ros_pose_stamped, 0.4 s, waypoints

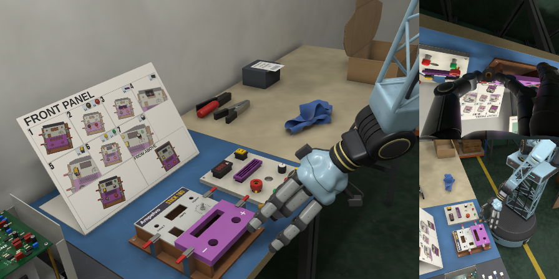R 644 114 66, 69 -7 -72, 13 99 3, 25, tips 0 -26 176, 30 105 171, 0 22 178, -30 107 171. Camera 592 814 621, 23 -85 -48, -97 -22 -7
pose: {position: {x: 0.6436, y: 0.1139, z: 0.0661}, orientation: {x: 0.066, y: 0.925, z: -0.013, w: 0.374}}
gripper: {position: 0.0253}
thumb: {thumb_x: 0.0000, thumb_y: -0.0263, thumb_z: 0.1755}
index: {index_x: 0.0303, index_y: 0.1050, index_z: 0.1711}
middle: {middle_x: 0.0000, middle_y: 0.0223, middle_z: 0.1779}
ring: {ring_x: -0.0303, ring_y: 0.1066, ring_z: 0.1712}

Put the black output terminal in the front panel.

pose: {position: {x: 0.6456, y: 0.1266, z: 0.1011}, orientation: {x: -0.082, y: 0.941, z: -0.105, w: 0.311}}
gripper: {position: 0.0102}
thumb: {thumb_x: 0.0000, thumb_y: -0.0158, thumb_z: 0.1720}
index: {index_x: 0.0303, index_y: 0.0963, index_z: 0.1754}
middle: {middle_x: 0.0000, middle_y: 0.0061, middle_z: 0.1720}
ring: {ring_x: -0.0303, ring_y: 0.1099, ring_z: 0.1690}
